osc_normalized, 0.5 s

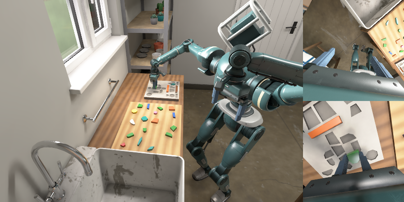R 261 -596 78, 0 0 -100, 72 70 0, 34. L 381 239 451, 0 0 -100, 0 -100 0, 110. Base. Camera 867 614 887, -35 -74 -58, -90 44 -3

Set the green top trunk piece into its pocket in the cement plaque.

[-0.081, -0.268, -0.032, 0.001, 0.001, 0.250, 0.99, 0.000, 0.000, 0.000, 0.000, 0.000, 0.000, -1.00, 0.000, 0.000, 0.000]
